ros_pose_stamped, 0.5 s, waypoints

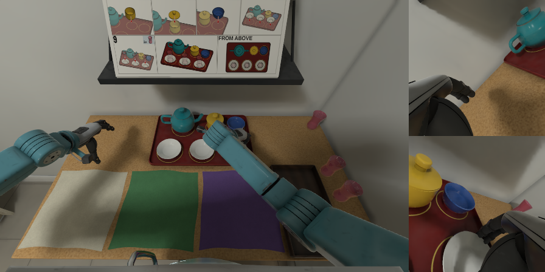R 522 -119 28, 4 -5 -100, 64 -77 6, 90, tips 15 -8 124, 21 98 125, 4 97 125. L 493 358 93, 17 -1 -99, -98 9 -17, 96, tips 16 18 119, 21 -111 121, 4 -112 122. Base. Head 0 52. Camera 124 0 614, 61 0 -79, 0 -100 0
right_pose: {position: {x: 0.5218, y: -0.1187, z: 0.0285}, orientation: {x: 0.940, y: 0.339, z: 0.010, w: 0.030}}
right_gripper: {position: 0.0904}
right_thumb: {thumb_x: 0.0149, thumb_y: -0.0080, thumb_z: 0.1240}
right_index: {index_x: 0.0210, index_y: 0.0981, index_z: 0.1251}
right_middle: {middle_x: 0.0044, middle_y: 0.0967, middle_z: 0.1254}
left_pose: {position: {x: 0.4931, y: 0.3577, z: 0.0928}, orientation: {x: -0.672, y: 0.735, z: -0.063, w: 0.059}}
left_gripper: {position: 0.0960}
left_thumb: {thumb_x: 0.0155, thumb_y: 0.0182, thumb_z: 0.1193}
left_index: {index_x: 0.0214, index_y: -0.1114, index_z: 0.1212}
left_middle: {middle_x: 0.0038, middle_y: -0.1122, middle_z: 0.1224}
base: {forward: 0.0000, left: 0.0000, turn_left: 0.000}
head: {pan: 0.001, tilt: 0.909}

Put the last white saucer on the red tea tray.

right_pose: {position: {x: 0.5218, y: -0.1188, z: 0.0213}, orientation: {x: 0.940, y: 0.339, z: 0.011, w: 0.030}}
right_gripper: {position: 0.0755}
right_thumb: {thumb_x: 0.0152, thumb_y: 0.0037, thumb_z: 0.1269}
right_index: {index_x: 0.0195, index_y: 0.0903, index_z: 0.1265}
right_middle: {middle_x: 0.0040, middle_y: 0.0932, middle_z: 0.1257}
left_thumb: {thumb_x: 0.0156, thumb_y: 0.0182, thumb_z: 0.1193}
left_index: {index_x: 0.0213, index_y: -0.1112, index_z: 0.1213}
left_middle: {middle_x: 0.0038, middle_y: -0.1122, middle_z: 0.1223}
base: {forward: -0.0005, left: 0.0000, turn_left: 0.000}
head: {pan: 0.007, tilt: 0.901}
